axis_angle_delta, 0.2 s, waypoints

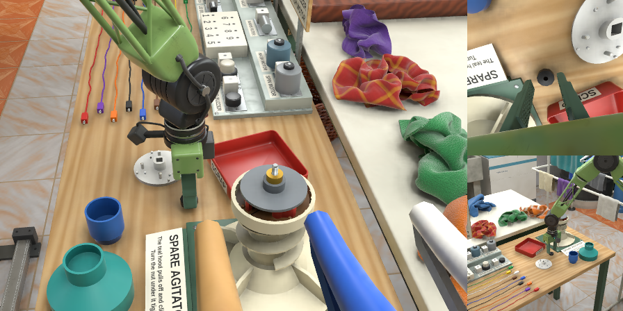R 828 79 24, 0 0 -100, 50 86 0, 42. Camera 480 -495 665, 47 61 -64, 79 -61 1

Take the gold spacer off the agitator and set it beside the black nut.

position: 0.2 -1.5 4.5; rotation: 0.00 -0.01 1.00 1.9; gripper: 3.9
